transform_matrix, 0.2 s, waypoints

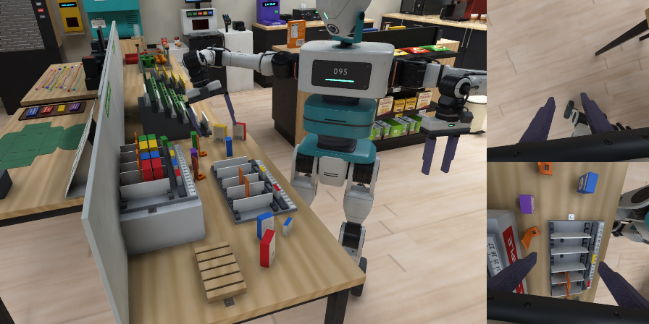R 350 -405 206, 5 32 -94, -56 79 24, 128. L 331 342 163, 6 4 -100, 50 -86 0, 54. Base. Camera 1387 147 706, -80 -35 -49, -38 92 -3
right matrix: -0.827 -0.560 0.053 0.350 -0.516 0.793 0.324 -0.405 -0.223 0.241 -0.944 0.206; gripper: 0.128
left matrix: 0.862 0.502 0.065 0.331 0.501 -0.865 0.036 0.342 0.074 0.001 -0.997 0.163; gripper: 0.054
base: 0.000 0.000 0.000

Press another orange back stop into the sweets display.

right matrix: -0.931 -0.364 0.024 0.360 -0.337 0.883 0.326 -0.384 -0.140 0.295 -0.945 0.199
left matrix: 0.862 0.502 0.065 0.331 0.501 -0.865 0.037 0.342 0.074 0.001 -0.997 0.163
